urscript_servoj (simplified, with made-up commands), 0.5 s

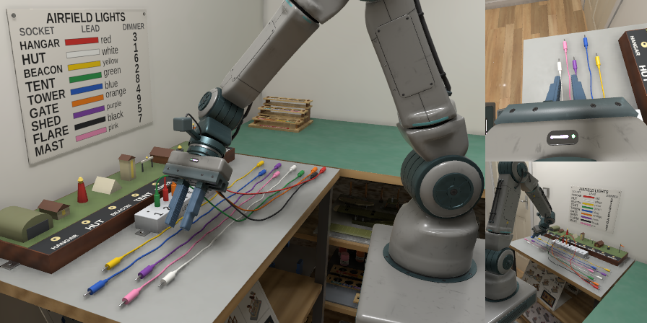R joints -17 18 -12 123 65 50 55, 480 196 78, 9 66 -74, 99 -14 0, 21. Torso joints 390. Base. Camera 138 847 426, 31 -90 -31, -94 -33 0
servoj([-0.3010, 0.3144, -0.2074, 2.1478, 1.1422, 0.8731, 0.9626])
rq_move(207)
set_torso([0.390])
set_base([0.000, 0.000, 0.0000])

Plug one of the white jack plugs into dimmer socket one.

servoj([-0.2074, 0.4185, -0.1468, 2.2205, 1.3767, 0.9786, 0.6322])
set_base([0.000, 0.000, 0.0003])
